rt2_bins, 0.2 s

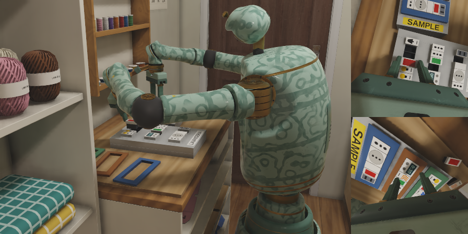R 574 -194 107, -1 0 -100, 76 -65 -1, 53. L 559 111 107, 0 -50 -87, -100 0 0, 43. Base. Camera 4 1291 532, 29 -90 -31, -95 -31 0

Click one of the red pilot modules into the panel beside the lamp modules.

0 128 128 128 128 128 128 133 129 127 123 128 128 128 179 128 128 128
